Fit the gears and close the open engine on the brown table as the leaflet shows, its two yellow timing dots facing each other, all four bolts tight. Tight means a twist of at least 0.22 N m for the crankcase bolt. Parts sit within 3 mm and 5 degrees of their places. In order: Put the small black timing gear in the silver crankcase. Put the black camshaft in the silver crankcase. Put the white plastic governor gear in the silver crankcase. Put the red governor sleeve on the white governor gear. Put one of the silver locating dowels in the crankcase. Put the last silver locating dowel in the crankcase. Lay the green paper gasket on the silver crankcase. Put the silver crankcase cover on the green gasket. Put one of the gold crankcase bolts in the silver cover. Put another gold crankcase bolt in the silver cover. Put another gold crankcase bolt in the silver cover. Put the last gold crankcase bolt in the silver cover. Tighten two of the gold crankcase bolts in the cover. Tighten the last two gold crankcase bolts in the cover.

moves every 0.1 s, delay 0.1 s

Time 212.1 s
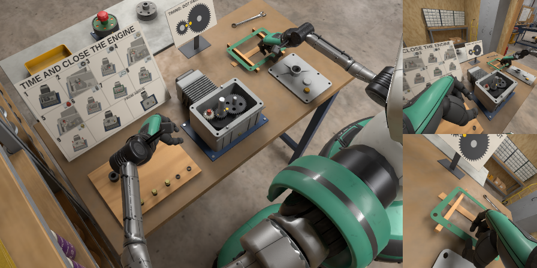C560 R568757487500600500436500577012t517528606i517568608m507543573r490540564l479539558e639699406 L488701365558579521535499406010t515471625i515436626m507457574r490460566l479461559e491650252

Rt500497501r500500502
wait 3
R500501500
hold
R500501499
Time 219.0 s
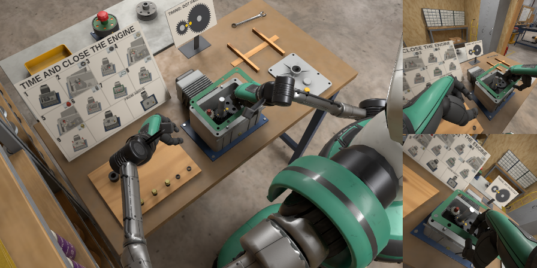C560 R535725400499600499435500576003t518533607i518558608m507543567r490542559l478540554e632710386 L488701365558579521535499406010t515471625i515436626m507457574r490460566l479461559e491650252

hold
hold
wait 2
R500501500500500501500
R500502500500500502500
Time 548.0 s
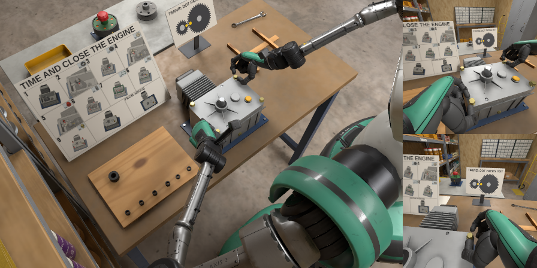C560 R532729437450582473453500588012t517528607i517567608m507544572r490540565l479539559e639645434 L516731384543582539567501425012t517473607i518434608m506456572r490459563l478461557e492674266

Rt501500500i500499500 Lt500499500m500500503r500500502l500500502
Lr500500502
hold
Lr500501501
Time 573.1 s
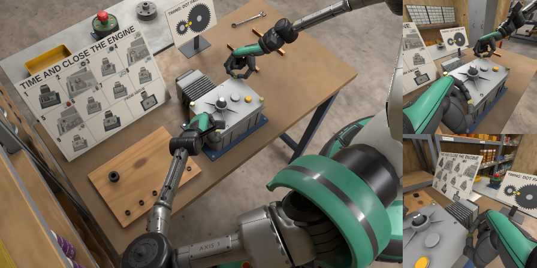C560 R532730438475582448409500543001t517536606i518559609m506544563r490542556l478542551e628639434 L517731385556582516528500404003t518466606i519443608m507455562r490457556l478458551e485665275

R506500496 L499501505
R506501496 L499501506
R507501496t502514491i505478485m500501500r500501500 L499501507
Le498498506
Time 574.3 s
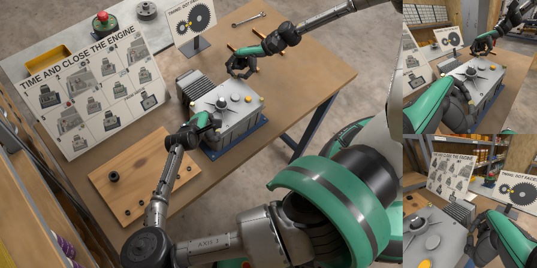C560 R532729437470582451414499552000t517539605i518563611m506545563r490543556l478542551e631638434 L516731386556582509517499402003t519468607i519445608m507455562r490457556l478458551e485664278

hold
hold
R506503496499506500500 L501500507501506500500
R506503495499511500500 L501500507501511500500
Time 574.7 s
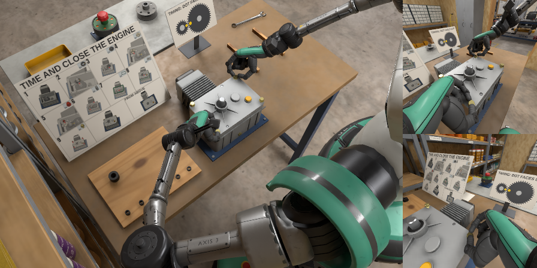C560 R532729437467582453418499557000t517540605i518563611m506545563r490543556l478542551e633638434 L516731386557582506511499401003t520468608i519445607m507455562r490457556l478458551e485666279

R506503495499509499500 L502500507
R506503496 L502500506501503501500
L502500506
hold
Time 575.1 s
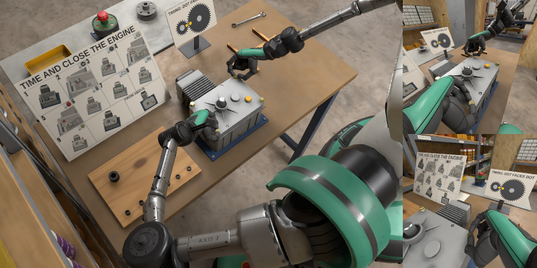C560 R532729437464582456422500563000t516540604i518563611m506545563r490543556l478542551e635638435 L516731386557582502504500400003t521468608i519445607m507455562r490457556l478458551e485667281

hold
R506503496499505500500 L502500506500506500500
R506503495499510500500 L502500507500511500500
R506503496499509500500 L502500507500509500500
R506503496 L502500506501504500500
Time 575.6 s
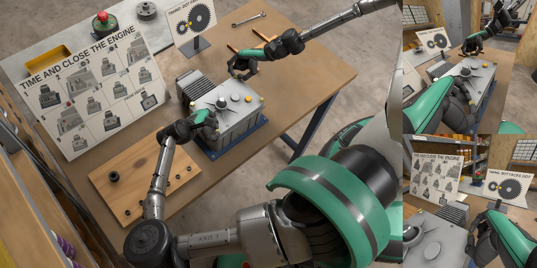C560 R532729437460582459428500569000t516540604i518563611m506545563r490543556l478542551e637640435 L516731386557582496495499400004t522469608i519445607m507455562r490457556l478458551e485668284

Rt504511493
hold
Rt501501500i505477483
R507502496t500499502 L502500504
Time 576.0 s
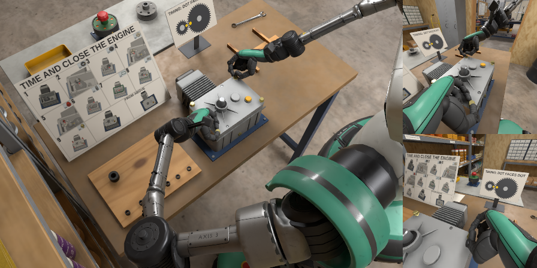C560 R532729437459582460429500571000t520551597i518561611m506545563r490543556l478542551e637640435 L516731386558582496493500400004t523469608i519446607m507455562r490457556l478458551e485668284

R503499501500500500500 L503499500500500500500
Ri505478484
Rt500502500i505478484 L503499501
Rt500505499i505478484
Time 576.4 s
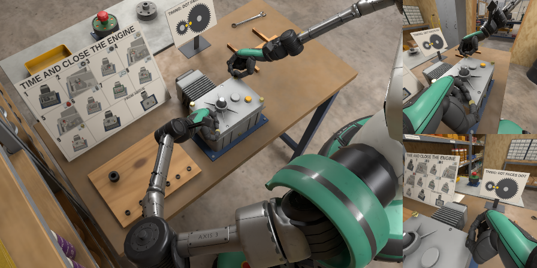C560 R531729438460582459429500571000t519549598i518556610m506545563r490543556l478542551e636640435 L516731386558581496493500400003t523468608i519445607m507455562r490457556l478458551e485668283

hold
Ri505479484 Lt499482489i503513491
R506501497500495500500t500500501i504482486m500499501r500500501l500499501 L504499499500495501500t498491495i501506496
R507503497499489500500t499489506i501495493m500499505r500500503l500500503 L504498497501487502500t500501500i501500500
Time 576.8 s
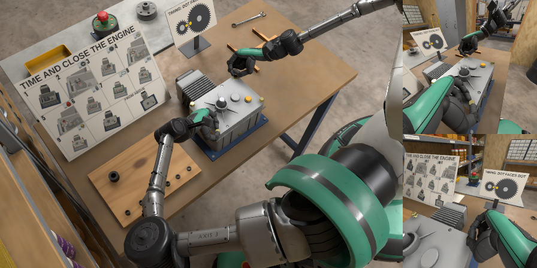C560 R531729438459582460429500571000t519553598i518555610m506545563r490543556l478542551e636640435 L516731386558581496493499400003t523468608i519445607m507455562r490457556l478458551e485668283

R507503497499485500500t498478508i499507497m500497508r500498505l501498506 L505498496501482502500i500499500
R507503497500484500500t498478509i499510498m500499506r500498507l501499504 L504499496500480501500t501503500i500498500
R505501499500483500500t499484506i499508498m500500503r500498506 L503500497500480500500t501503500i500498500
R501501500500483500500t499490503i500506499m500501504r500499504l500500502 L502500498500480500500t500504500i500497500
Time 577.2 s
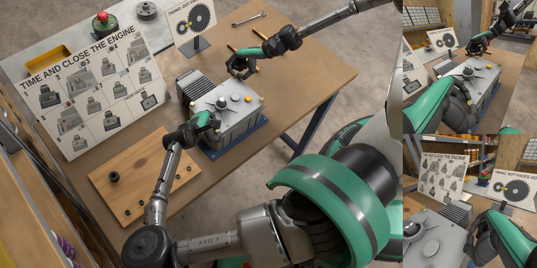C560 R533730437468582452416500555006t518533605i518564608m506543570r490541563l478540556e631638434 L517731385555583510519500402007t523470607i519442607m507455562r490457556l478458551e485664276

R499500501500488500500t500497500i500503499 L502500498500481500500t497504500i499492500m500501505r500502504l500502504
Ri500500501r500500501 L501500498500481500500t496501499i498491500m500502507l500501503
R500500500500499500500i500498501l500500501 L501499499501480500500t496499499i498494500m500502507r500502506l501502506
L501499499501479500500i499499500m500500506
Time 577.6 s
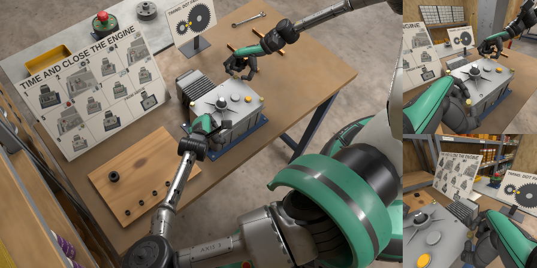C560 R533730437476582448409500542013t518528606i517568607m506544574r490540566l478540558e628638434 L518731385552583523541499409014t521474607i518435608m507456567r490459559l478460554e486665273

Ri500498500 L502499499501479500500t498499500i500502500m500500505r500500504l500500503
Rl501499501 L501500500500480500500t499499500r500500502l500500502
L501500500500480500500i500501500r500500502l500500502e508515498
L501500500500480500500r500500502
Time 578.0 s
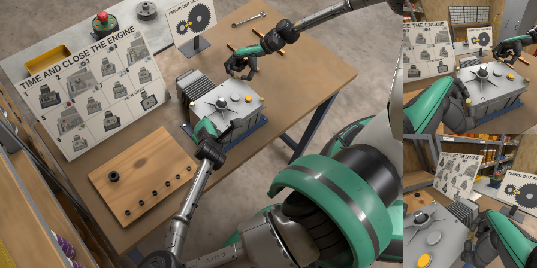C560 R533730437476582448409500542012t518528606i517566608m506544574r490540566l478539559e628638434 L518731385542582538567500426011t518472607i517434608m507457574r490459564l478461558e491673268

L501500500500480500500
L501500500500480500500
L501499499500480501500
L502500499500480501500
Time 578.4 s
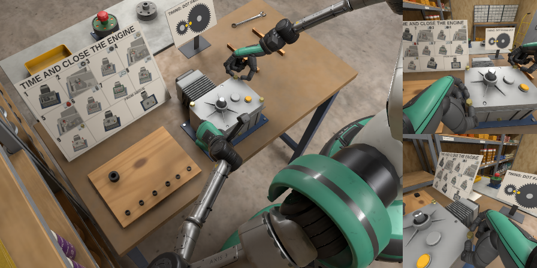C560 R533730437476582448409500542011t518528606i517566608m506544574r490540566l479539559e628638434 L517731385532582547583500445011t518472607i517434608m507457574r490459566l478461559e494678269

L502500500500480500500
L502501500500480500500
L501501500500486500500
hold
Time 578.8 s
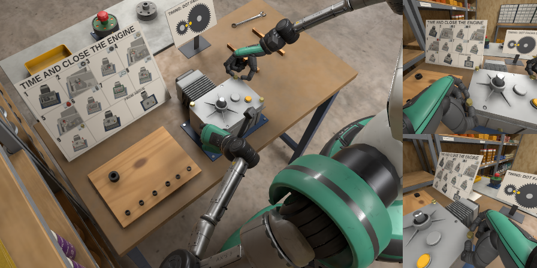C560 R533730437476582448409500542011t518528606i517566608m506544574r490540566l479539559e628638434 L517731385515582555596500473011t518472607i517434608m507457574r490459566l478461559e500689274

L500500500
hold
hold
R498500500 L499500499500499500500
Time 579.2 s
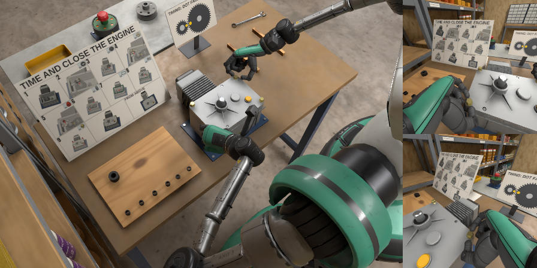C560 R533730437475582448409500542011t518528606i517566608m506544574r490540566l479539559e628638434 L517731385514582555597500475011t518472607i517434608m507457574r490459566l478461559e501689274

R496499501 L498501499
hold
hold
R500500500
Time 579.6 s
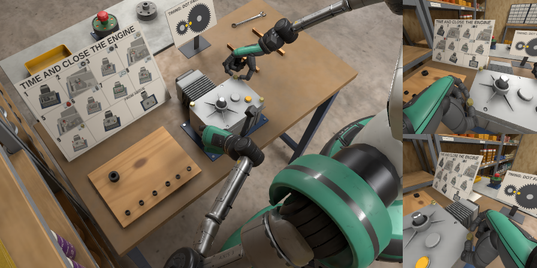C560 R531730437476582448409500542011t518528606i517566608m506544574r490540566l479539559e627638434 L517731385514582556597500476011t518472607i517434608m507457574r490459566l478461559e501689274

Rt500502500i500497500 Lt500498500i500503500
Rt500505500i501495500 Lt500495500i501505500
Ri501495500
Ri501495500 Li501505500
Rt500502500i500495500 Li500505500
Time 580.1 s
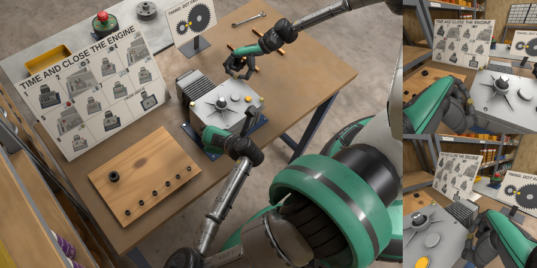C560 R532730438475582448409500542006t518532606i518561608m507544574r490540566l479539559e627638434 L517731385514582556597500476005t518468607i518438608m507457574r490459566l478461559e501689274

Ri500495500 Lt500499500i499500500
Rt500502500i500500499 Lt500499498i500503498
Rt500501500i500499499 Lt501498498i501504498m500500499r500500499l501500499
Rt501505497i502492496m500500499r500500499l500500499 Lt500498498i501505498m500500498r500500498l501500498
Rt501512493i503485492m500500497r500500497l500500497 Lt500497499i501505498m500500497
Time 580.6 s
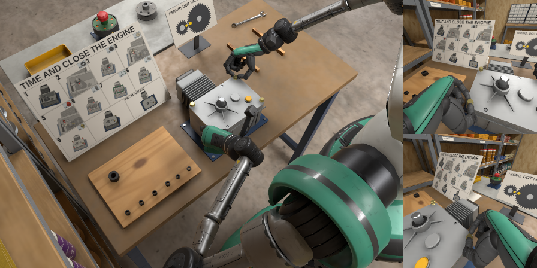C560 R531730438476582448409500542001t518535606i518559608m507544574r490540566l479539559e627638434 L516731385513582555597500476002t518466605i518441607m507457573r490459565l479461559e501689274

Rt502517490i504481488l501500497 Lt500497499i501506498r500500498l500500498
Rm500500497r500500497 Lt500496499i501506498m500500498r500500498
Rt502518489i504481487m500500497r500500497l501501498 Lt500495498i501507497m500500498l500499498
Rm500500497l501501498 Lt500494498i501508497r500500498
Rm500500497r500500497l500500498 Lt501494497i502509496
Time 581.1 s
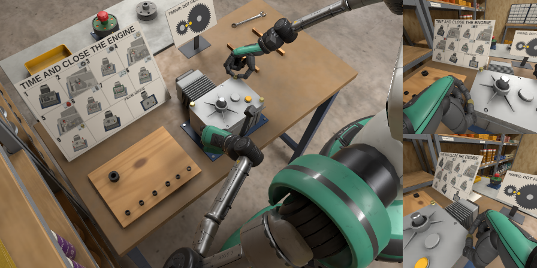C560 R531730438476582448409500542001t518535606i518558609m507544569r490540561l479540555e627638434 L516731385514582556597500476001t518465606i518441608m507457569r490459562l479460556e501689274

Rm500500497l500500498 Lt501493497m500500499r500499499l500500499
R501502499m500500497r500501497l500500498 L502502500t501492496i502510495
R501505499 L502504500i501510494m500499499r500499499
R501507499m500501497r500501498l500501498 L502506500
R501508499 L502508500t500491496i501511494m500500499l500500499
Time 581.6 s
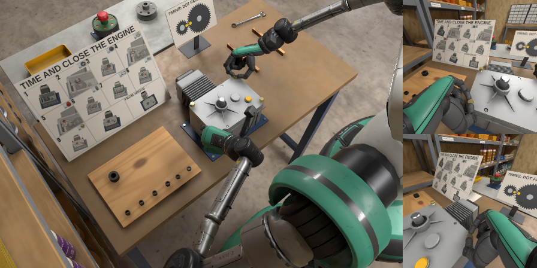C560 R531730438475582448409500542001t518535606i519558608m507544565r490541558l479540553e627639434 L516731385513582556597500476001t518465606i519442608m507456568r490458561l478460555e501689274

R501509499 L502509500t501490496i502512494m500500499r500500499
R501510499r500501499l500501499 L502510499
Lt501489495i502513493m500500499
L502509501
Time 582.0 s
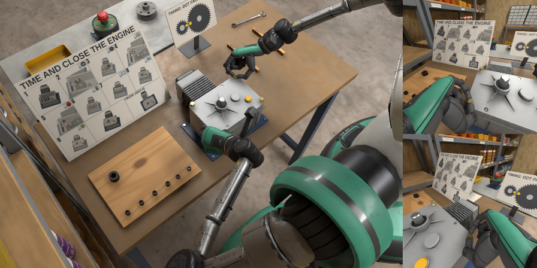C560 R531730438475582448409499542002t518534606i519558608m507545563r490541557l478541551e627639434 L516732385513582556597501476001t520465605i521441608m507456567r490458560l478460554e501689273

R501510499r499502499 L502509502t498488495i497514492m500500498r500500499l500499499
L501509501
L500511499t501488495r499499498
R501511499 Lt503488494i501517490l501500499
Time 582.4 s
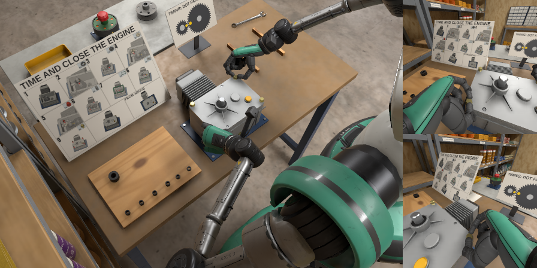C560 R531730438475582448409499542002t519534606i519558608m507545563r490543556l478542551e627640434 L517731386513581557597501476000t516464604i520441608m507456565r490458559l478459553e501690274

hold
L499512495t504486493m500499499r500500499
Li503518489
hold
R501509498 Lt504484492i504519488m500500499l500499499
hold
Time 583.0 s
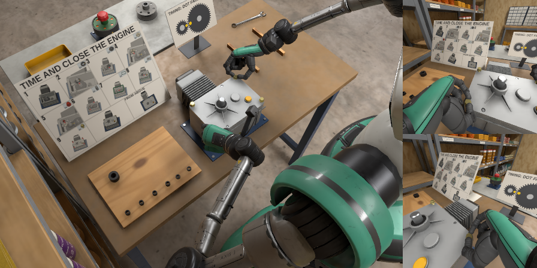C560 R531731438475582448409499542002t520534605i519558608m507545563r490543556l478542550e627640434 L517731386513581557597501476001t517464604i520441608m507455564r490458557l479459552e501690274

R501509498
L498501499500500500500t503487494i502515492r500499499
L498504496499500500500t501496498i501506497r500500499
L498507493499499499500t500501500i499500500r500500501
R501509498 L498508493498499499500t500502500i499498500r500500501
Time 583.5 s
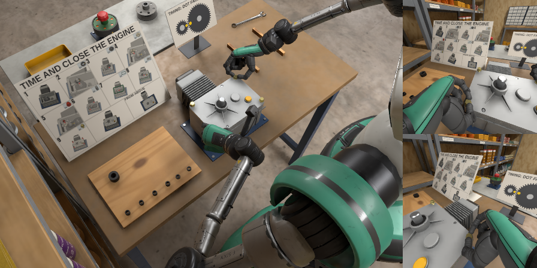C560 R531731438475582448409499542002t520534605i519558608m507545563r490543556l478542550e627640434 L517731386513581557597501475001t516464605i521442608m507455564r490457556l478458551e501690274

Lt499502500i499498500
Lt499503500i500497501
Lt499505501i499494501m500500502r500501501l500501501
Lt500506503i498493502m500501505r500502503l500502503
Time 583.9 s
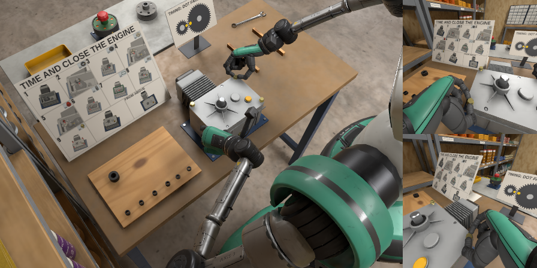C560 R531731438475582448409499542002t520534605i519558608m507545563r490543556l478542550e627640434 L517732385513582556597501476005t516467604i520439606m507455564r490457557l478458551e501689273

Lt501505502i498493503m500502507r500501503l501503504
Lt501502501i497494503m500501507l501501505
R501509498500503499500 Lt501500500i497494503m499500505r500500502
R502509498500508499500 Li497494503r500500502l500500503
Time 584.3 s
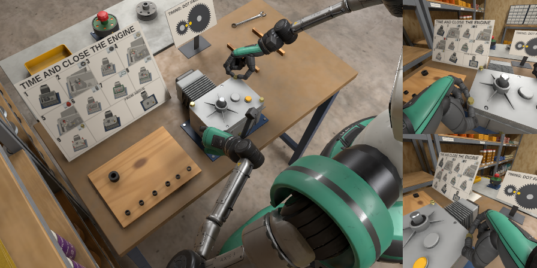C560 R531731438475582448409499542002t520534605i519558608m507545563r490543556l478542550e627640434 L517732384513582556597501476011t517472606i519436606m507457571r490459560l479461556e501689273

R502509498500513499500 Li497494504m500500502r500500502
R502509498499515499500 Li497494504r500500502l500500502
R502510498499515499500 Li497494504r500500502
R502510498499515499500 Li497494504r500500502
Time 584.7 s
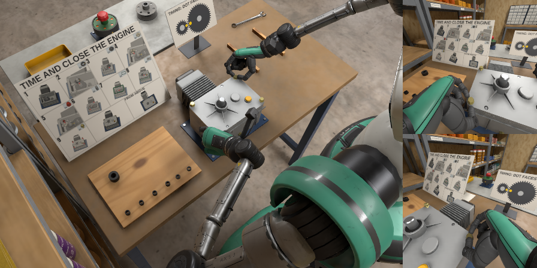C560 R531730438467582453417499555002t518534605i519558608m507545563r490543556l478542550e631640434 L517732384513582556597501476011t517472606i518435606m506457574r490459563l478461559e501689273

R502510499499512499500 Li497494504
R502510499499507499500 Lr500501501
Li497493505r500501501
hold
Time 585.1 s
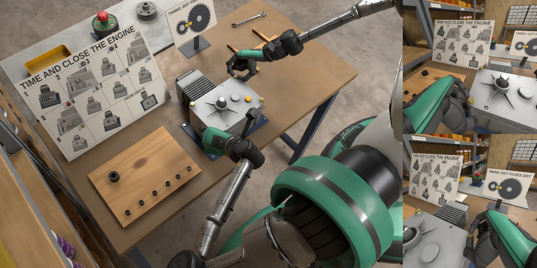C560 R531730438460581458426499567002t517535605i519559609m507545563r490543556l478542550e635642434 L517732384513582556597501476011t517472606i518435607m506457574r490459565l478461560e501689273

hold
R501510499500505498500
R501510499500509498500 Li497493505
R502511499499511499500
R502511500499510499500
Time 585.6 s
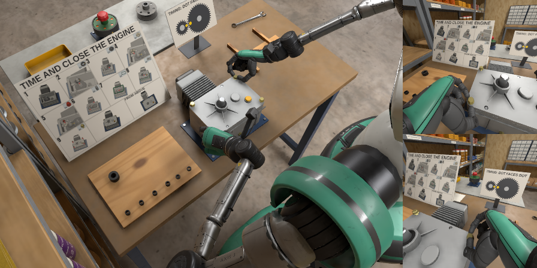C560 R531730438459582460430499571002t516535605i519559609m507545563r490543556l478542550e636642435 L517732384513582556597501476011t517472606i518435607m506457574r490460566l478461559e501689273

R502511500499507499500
L498507501i497492505
hold
hold
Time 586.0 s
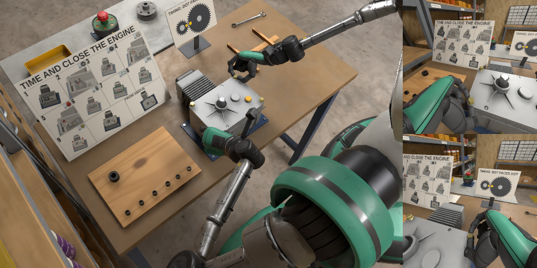C560 R531730437455582464436498577002t515535604i519559609m507545563r490543556l478542550e638645434 L517731384513582556597501476011t517472606i517435608m506457574r490460566l478461560e501689273

R501511500499505498500
R501511500499509498500 Li497492504
R502511500499511499500
R502511500499510499500
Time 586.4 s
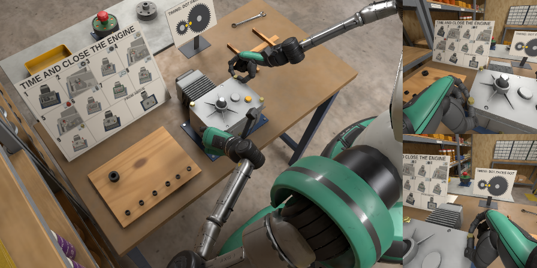C560 R531730437453582467442499581002t515535604i519559609m507545563r490543556l478542550e639646434 L517731384513582556597501476011t517472606i517435608m506457574r490460566l478461560e501689273

R502511500499507499500
hold
R502511501 Li497491504
hold
